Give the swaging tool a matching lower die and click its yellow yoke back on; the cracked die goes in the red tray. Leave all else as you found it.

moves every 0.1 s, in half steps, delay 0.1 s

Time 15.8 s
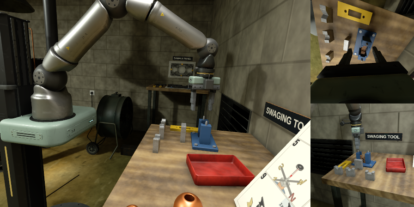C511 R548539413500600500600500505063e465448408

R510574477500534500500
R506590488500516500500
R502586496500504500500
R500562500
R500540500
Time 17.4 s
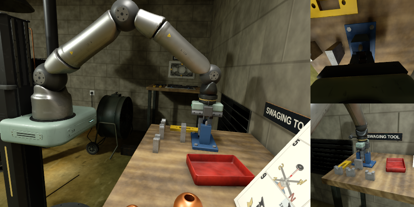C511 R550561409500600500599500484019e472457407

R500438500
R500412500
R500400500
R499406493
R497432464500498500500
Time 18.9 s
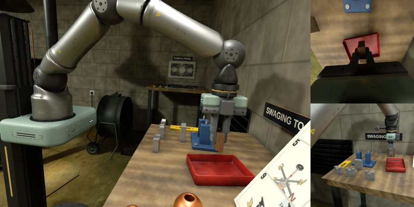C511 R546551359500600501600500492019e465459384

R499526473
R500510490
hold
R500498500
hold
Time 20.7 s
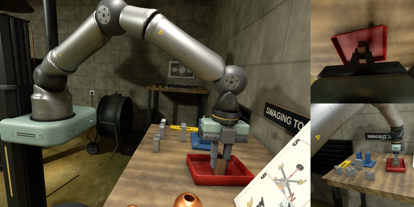C511 R546564356500600500600500492019e469466382

hold
R500502500
hold
R500494500
R500480500
R498456504
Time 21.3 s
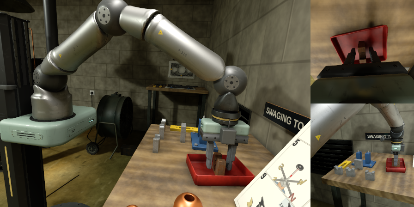C511 R546563356500600500600500492042e468465382

R493430511
R480424532
R465438559500498500500
R454456580
R449474590
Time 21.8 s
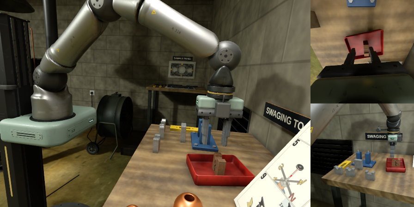C511 R540547365501600500600499493042e459449389

R446488592501498502500
R446496592
R445502591498498501500
R445508594498496501500
R445512594
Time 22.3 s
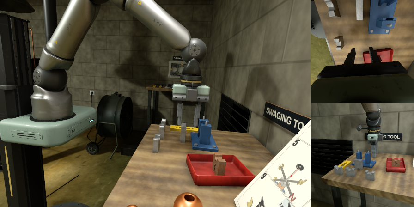C511 R525545390500600499600500494042e449436401

R448516591501498502500
R449522587
R453526582501498502500
R462526564
R476524540
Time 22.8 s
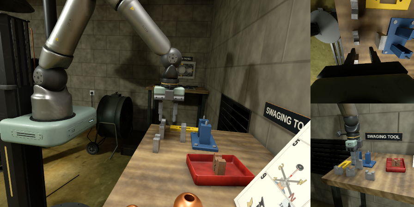C511 R511551414500600500600500496042e444431410

R489516519
R496508508
hold
hold
hold
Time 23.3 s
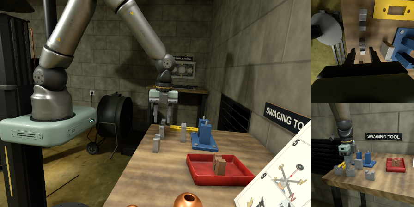C511 R509554418500600500600500496042e445432411

R502510499
R502522499
R500538500
R500548500
R500542500
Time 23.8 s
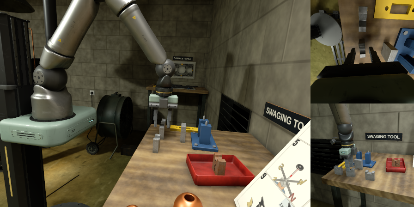C511 R509561418499600500600501496042e450435411

R500528500
R500512500
R500504500
hold
hold
R500500500500500500460
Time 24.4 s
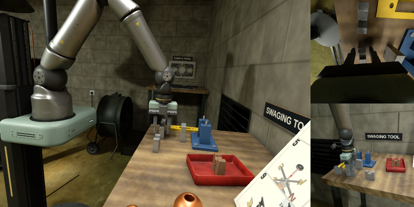C511 R509565418500600500600500496042e452437410

R500500500500500500460
R500500500500500500460
hold
R500498500
R500488500
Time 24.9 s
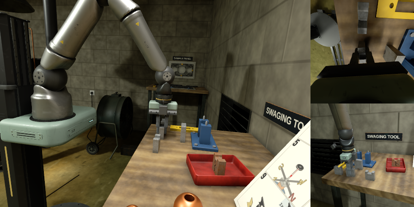C511 R509565418500600500600500496019e452437410

R503472497
R516450495499502498500
R533430494500504500500
R552426491500504500500
R567430484500506500500
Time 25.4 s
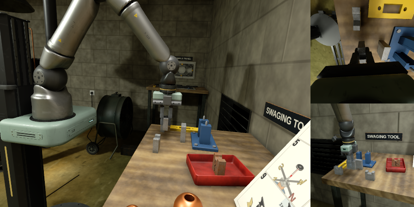C511 R516551416500600500600500494019e448434410

R576438482500508500500
R583444482502508499500
R587450481502506499500
R589458480499506498500
R586474482499508498500
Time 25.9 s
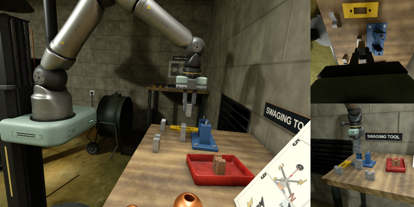C511 R539537411500600500599500488019e457440408

R576492485500508500500
R551508490
R522516495
R506510498
hold
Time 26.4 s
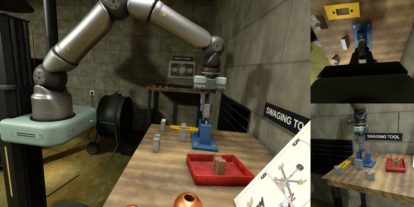C511 R550538409500600500599500484019e465449408

R500498500
hold
R498500501
R498508501
R500518500
R502526499
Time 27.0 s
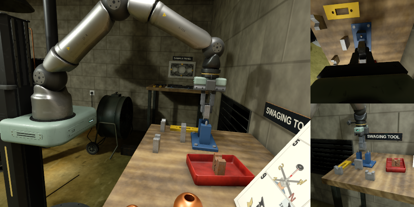C511 R550540409500600500599500484019e466449407

R500528500
R497528500
R500528500
R500540500
R500552500
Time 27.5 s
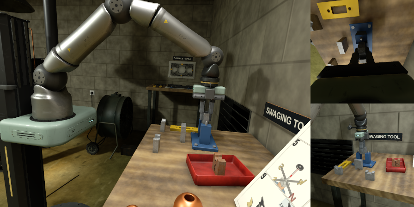C511 R550548409500600500599500484019e469453407

R499554498
R500550500
R500538500
R500524500
R500508500
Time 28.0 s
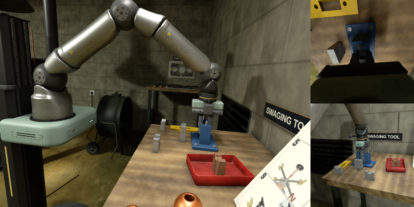C511 R550562409500600500599500484019e472458406

hold
hold
R500504500500500500540
R500504500500500500540
R500502500500500500540
R498500501500500500513
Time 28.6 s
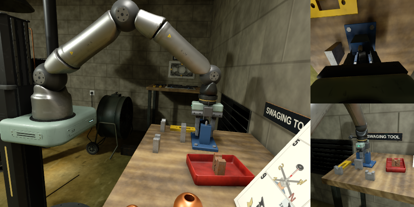C511 R550563409500600500599500484059e473458406

hold
R500500500
R500492500
R500478500
R500454500
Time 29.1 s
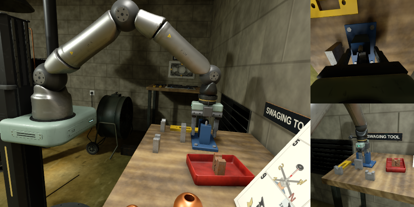C511 R550561409500600500599500484071e472457406

R500428500500502500500
R494424499500516497500
R486438501498538491500
R477458503500556487500
R472474507501562486500
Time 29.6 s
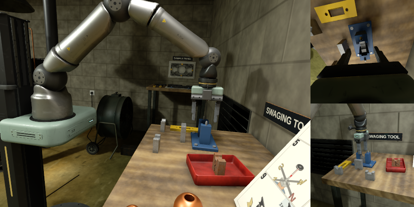C511 R548545409504600499594496465071e463445410

R473488504503564487500
R473496504504566486500
R473500504509566485500
R473500504509564485500
R474504503509564485500
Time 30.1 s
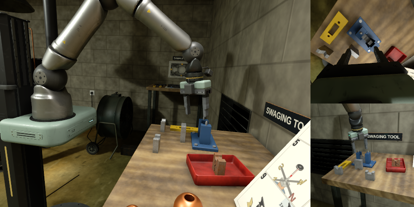C511 R540542410517598498554488417071e453436416

R474508506510564484500
R473512504515564483500
R473516504516564485500
R477520503514552486500
R485522504510536490500
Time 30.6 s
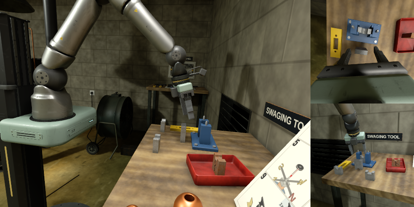C511 R533545412530595495496496400071e446432422

R492516499506520495500
R497508500
hold
hold
R500508500
